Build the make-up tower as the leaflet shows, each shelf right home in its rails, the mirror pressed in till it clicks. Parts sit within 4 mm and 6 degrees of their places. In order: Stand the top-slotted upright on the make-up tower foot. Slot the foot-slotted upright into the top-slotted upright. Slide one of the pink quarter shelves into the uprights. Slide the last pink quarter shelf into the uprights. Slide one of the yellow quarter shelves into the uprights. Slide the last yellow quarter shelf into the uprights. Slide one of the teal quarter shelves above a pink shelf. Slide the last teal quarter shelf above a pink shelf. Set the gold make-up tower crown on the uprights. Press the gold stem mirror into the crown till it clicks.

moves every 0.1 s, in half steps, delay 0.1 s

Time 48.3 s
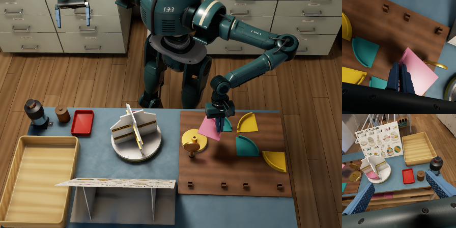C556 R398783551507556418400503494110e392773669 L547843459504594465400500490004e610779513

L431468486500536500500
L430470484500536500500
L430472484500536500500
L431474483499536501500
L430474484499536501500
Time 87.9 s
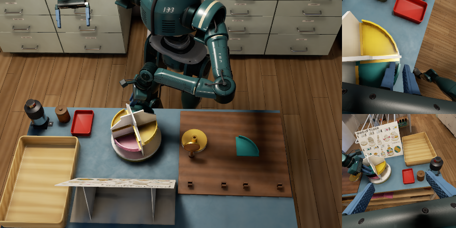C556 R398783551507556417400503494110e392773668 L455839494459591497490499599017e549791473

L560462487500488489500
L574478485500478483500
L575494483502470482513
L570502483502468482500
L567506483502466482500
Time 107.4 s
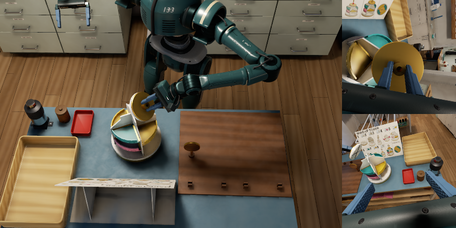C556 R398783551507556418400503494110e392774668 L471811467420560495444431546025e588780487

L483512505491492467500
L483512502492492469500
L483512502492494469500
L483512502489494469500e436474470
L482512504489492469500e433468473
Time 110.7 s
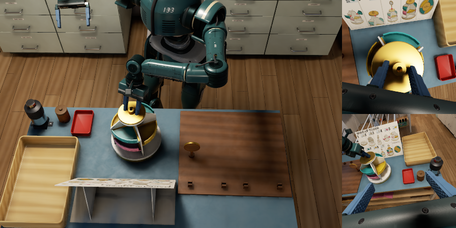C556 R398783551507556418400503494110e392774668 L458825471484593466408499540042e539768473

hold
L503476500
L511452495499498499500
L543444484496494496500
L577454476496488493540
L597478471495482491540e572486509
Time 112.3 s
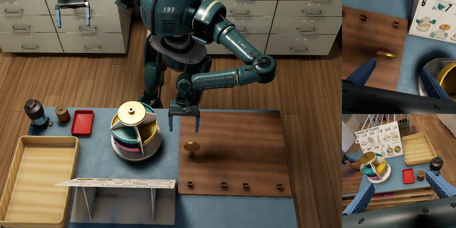C556 R398783551507556418400503494110e392774668 L515845456499591458400500503094e588779487

L540542492
L520522498
L506506500500498500500
L500500500
hold
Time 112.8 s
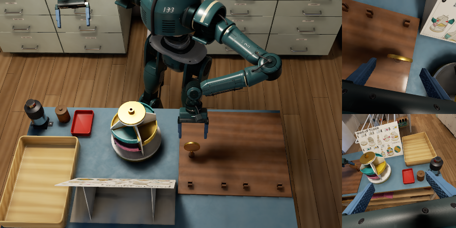C556 R398783551507556418400503494110e392774668 L521851455499591458400500501094e592781491

L500504497500500500494
L497520491
L496536484e482500484
L496544479500502500500
L496546479
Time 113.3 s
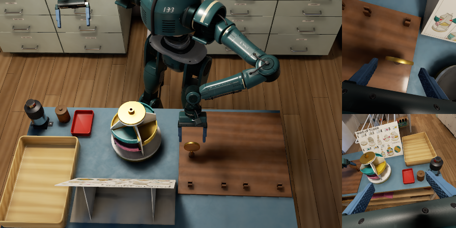C556 R398783551507556418400503494110e392774668 L520856453499591458400500502088e590781489

L499542484
L499530484
L499524487
L500520492
hold
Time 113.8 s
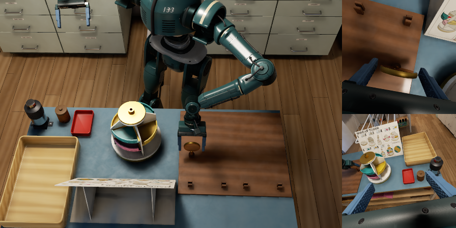C556 R398783551507556418400503494110e392774668 L520866448499591458400500502088e586783486

L500502500
hold
L500500500500500500460
L500500500500500500460
L500500500500500500460
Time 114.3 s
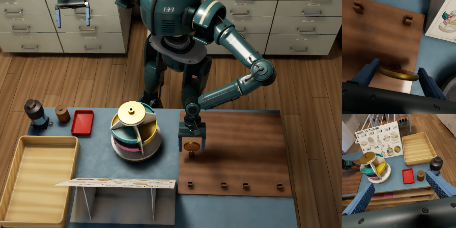C556 R398783551507556418400503494110e392774668 L520866448499591458400500502073e586783486

L500500500500500500460
L500500500500500500490
L500500500500500500490
L500500500500500500490
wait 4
L500480500
L497458500
L484446504500498500500
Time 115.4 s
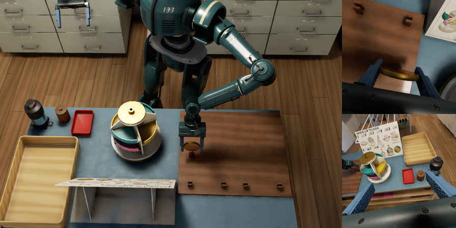C556 R398783551507556418400503494110e392774668 L520863448499591458400500502068e587782487

L470444509501496499500
L453434515501494499500
L442426517500488500500e454474472
L439424520500486500500e444468468
L440424519499486499500e437468469
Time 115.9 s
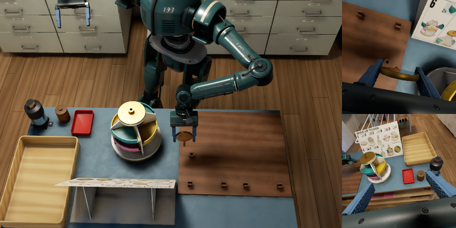C556 R398783551507556418400503494110e392774668 L508845452502591458400500495068e578777481

L439424517499484499500
L437424518500484500500
L437424521500484500500
L437424521500486500500
L436426520500486500500e424460490
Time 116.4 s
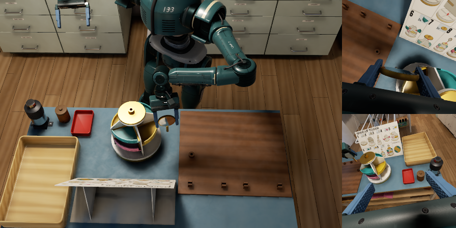C556 R398783551507556418400503494110e392773668 L491824457508591459402500480068e558767474

L436430520499484499500e421456495
L430430523497484500500e415458501
L426438527499486501500e415450509
L422456528500488500500e412448518
L422472528500490500500e412456524
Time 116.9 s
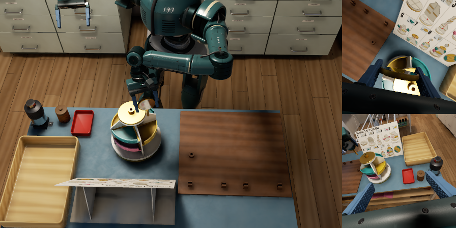C556 R398783551507556418400503494110e392774668 L471805464514590460406500467068e535754476

L437488524500494500500e433468523
L456498517e454480516
L476502509
hold
L500500500499500501500
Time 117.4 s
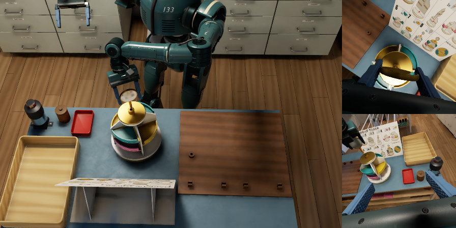C556 R398783551507556418400503494110e392773668 L458803469516590461407501463068e523750480

hold
L500500500500500500500
hold
L499510501
L498520504500500503500
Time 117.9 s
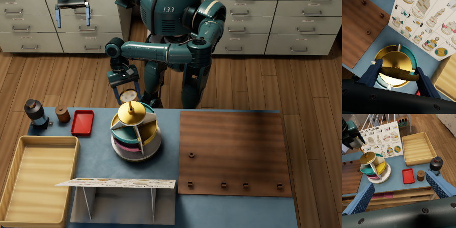C556 R398783551507556418400503494110e392773668 L458804469516590460407500463068e523750480

L500520503
L500516500
L500514500
L499514501
L499516501
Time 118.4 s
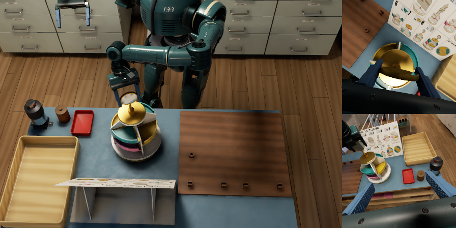C556 R398783551507556418400503494110e392773668 L458808469515591460407499463068e523752479

L500520500
L500520500
L500520500
L499524501
L500530500
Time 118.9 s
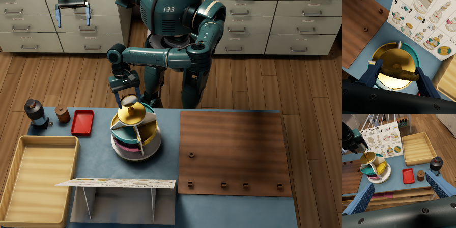C556 R398783551507556417400503494110e392773668 L458812470515590459407498463068e523754478

L500532500503502500500
L500528500
L500520500
L500508500
L500498500
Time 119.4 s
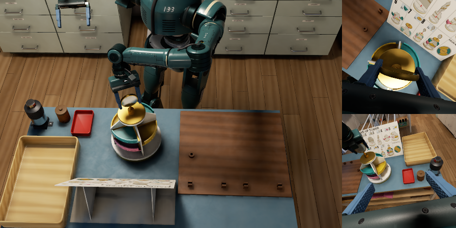C556 R398783551507556418400503494110e392773668 L458812470514590459407498463068e523754478

L500490500
L500488500
hold
hold
hold
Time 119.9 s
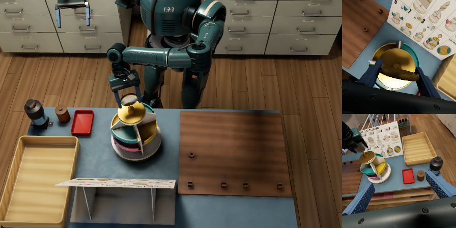C556 R398783551507556418400503494110e392774668 L458810469514591460407499464068e523753478

L500506500
L500512500
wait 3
L500502500
L500502500500500500520
hold
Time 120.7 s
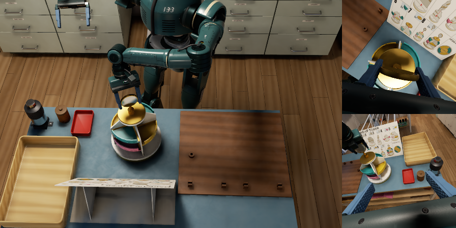C556 R398783551507556418400503494110e392773668 L458812469514591460407498464068e523754478

hold
hold
hold
hold
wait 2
L497478506
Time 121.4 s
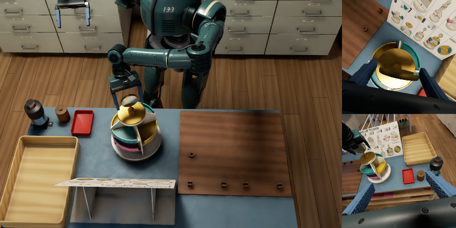C556 R398783551507556418400503494110e392773668 L458812469514591460407498464088e523754478

L495454513
L497442517
L501440518e498466516
L521448519e518452519
L545456521e541454514
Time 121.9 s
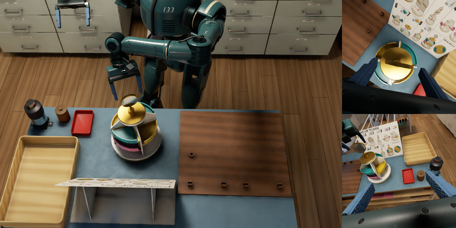C556 R398783551507556418400503494110e392774668 L458799473514591460407498464088e523748480

L566466523e559468507
L579472524e570464513
L580476526501498499500e575468514
L577476526
L563480520
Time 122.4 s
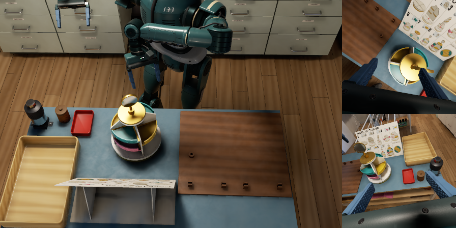C556 R398783551507556417400503494110e392774668 L477790480514591460407498463088e540737484

L546486514e542490512
L523494506e521488510
L506498503
L500500500
hold
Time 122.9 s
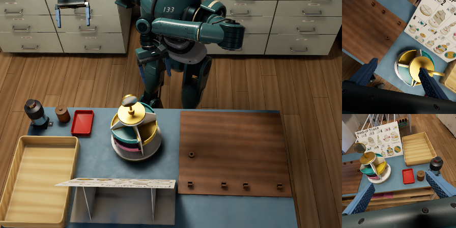C556 R398783551507556417400503494110e392773668 L485788483514591460407499463088e550735486

hold
hold
hold
hold
hold
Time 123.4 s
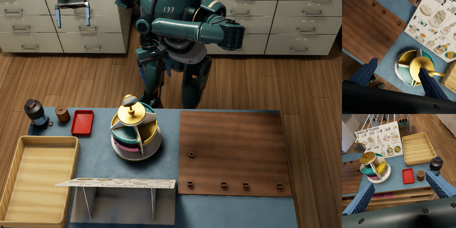C556 R398783551507556418400503494110e392773668 L485788483514591460407499463088e550735486

hold
hold
hold
